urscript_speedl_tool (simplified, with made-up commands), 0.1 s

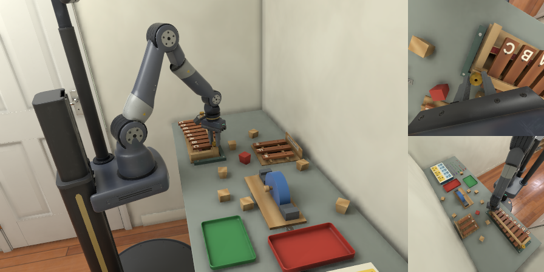R -8 651 1204, -1 100 0, -76 0 64, 28. Base. Camera 737, -4 45 89, 100 9 0

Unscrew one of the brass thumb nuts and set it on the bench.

speedl(in_tool([-0.004, 0.007, -0.008, 0.00, 0.01, -1.65]), a=5)
rq_move(210)
set_base([0.000, 0.000, 0.00])
